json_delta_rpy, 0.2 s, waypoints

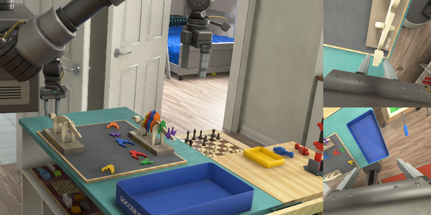R 566 -263 1263, 0 0 -100, 0 -100 0, 110. L 293 539 862, -1 -1 -100, -98 -19 1, 36. Camera -66 -1503 1577, 38 87 -30, 92 -37 9

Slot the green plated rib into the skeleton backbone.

{"right": {"position": {"x": -0.2, "y": -0.1, "z": 0.1}}, "left": {"position": {"x": 9.6, "y": -16.1, "z": 26.6}, "rotation": {"roll": -0.2, "pitch": 0.2, "yaw": 2.5}}}
